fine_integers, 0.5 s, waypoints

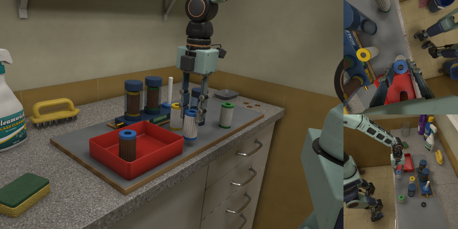R 386 -180 989, -1 -1 -100, -91 42 0, 40. Base. Camera 244 553 1268, 25 -90 -36, -95 -29 7
38619,-18020,98920,16941,-26348,4,4015,0,0,0

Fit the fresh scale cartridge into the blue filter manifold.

46112,-29957,111129,16945,-26339,-31,3543,-4,6,0
